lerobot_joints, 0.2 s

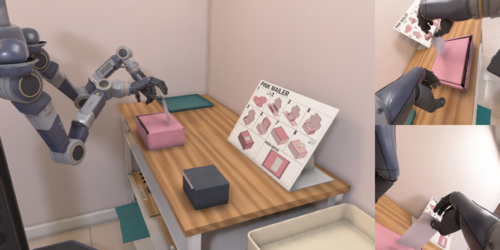R joints -43 29 -7 89 -72 -64 51, 572 41 1057, 77 -23 -60, 62 0 79, 19, tips 15 29 124, 21 63 125, 4 64 126, -13 61 122, -28 64 109. L joints 34 48 -32 91 49 -101 -27, 525 210 986, -5 5 -100, -71 70 7, 31, tips 15 -23 125, 21 -70 125, 4 -70 125, -12 -70 122, -27 -73 109. Torso joints 591. Base. Camera 241 -1146 1419, 33 87 -38, 94 -35 0
{"right_j1.pos": -42.6, "right_j2.pos": 28.7, "right_j3.pos": -6.9, "right_j4.pos": 88.9, "right_j5.pos": -71.8, "right_j6.pos": -64.5, "right_j7.pos": 50.9, "right_grip.pos": 20, "right_thumb_x.pos": 14.7, "right_thumb_y.pos": 29.3, "right_thumb_z.pos": 124.5, "right_index_x.pos": 21.4, "right_index_y.pos": 63.5, "right_index_z.pos": 125.2, "right_middle_x.pos": 4.4, "right_middle_y.pos": 63.7, "right_middle_z.pos": 125.6, "right_ring_x.pos": -12.6, "right_ring_y.pos": 61.0, "right_ring_z.pos": 121.7, "right_little_x.pos": -28.0, "right_little_y.pos": 63.9, "right_little_z.pos": 109.1, "left_j1.pos": 33.8, "left_j2.pos": 47.6, "left_j3.pos": -31.8, "left_j4.pos": 91.2, "left_j5.pos": 49.0, "left_j6.pos": -101.4, "left_j7.pos": -26.7, "left_grip.pos": 33, "left_thumb_x.pos": 14.7, "left_thumb_y.pos": -23.4, "left_thumb_z.pos": 124.6, "left_index_x.pos": 21.1, "left_index_y.pos": -69.9, "left_index_z.pos": 125.3, "left_middle_x.pos": 3.8, "left_middle_y.pos": -69.7, "left_middle_z.pos": 125.1, "left_ring_x.pos": -12.4, "left_ring_y.pos": -70.5, "left_ring_z.pos": 121.6, "left_little_x.pos": -27.3, "left_little_y.pos": -72.9, "left_little_z.pos": 109.4, "t1.pos": 591.3, "forward.pos": 0.0, "left.pos": 0.0, "turn_left.pos": 0.0}

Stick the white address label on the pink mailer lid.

{"right_j1.pos": -42.6, "right_j2.pos": 28.7, "right_j3.pos": -6.8, "right_j4.pos": 89.0, "right_j5.pos": -71.8, "right_j6.pos": -64.5, "right_j7.pos": 50.9, "right_grip.pos": 23, "right_thumb_x.pos": 14.7, "right_thumb_y.pos": 27.3, "right_thumb_z.pos": 124.5, "right_index_x.pos": 21.5, "right_index_y.pos": 64.6, "right_index_z.pos": 125.3, "right_middle_x.pos": 4.4, "right_middle_y.pos": 64.8, "right_middle_z.pos": 125.6, "right_ring_x.pos": -12.6, "right_ring_y.pos": 64.9, "right_ring_z.pos": 121.9, "right_little_x.pos": -28.0, "right_little_y.pos": 67.2, "right_little_z.pos": 109.1, "left_j1.pos": 33.8, "left_j2.pos": 47.6, "left_j3.pos": -31.8, "left_j4.pos": 91.2, "left_j5.pos": 49.0, "left_j6.pos": -101.4, "left_j7.pos": -26.7, "left_grip.pos": 33, "left_thumb_x.pos": 14.5, "left_thumb_y.pos": -23.5, "left_thumb_z.pos": 124.3, "left_index_x.pos": 20.8, "left_index_y.pos": -69.9, "left_index_z.pos": 125.1, "left_middle_x.pos": 3.8, "left_middle_y.pos": -69.9, "left_middle_z.pos": 125.2, "left_ring_x.pos": -12.4, "left_ring_y.pos": -70.1, "left_ring_z.pos": 121.7, "left_little_x.pos": -27.1, "left_little_y.pos": -72.6, "left_little_z.pos": 109.6, "t1.pos": 591.3, "forward.pos": 0.0, "left.pos": 0.0, "turn_left.pos": 0.0}
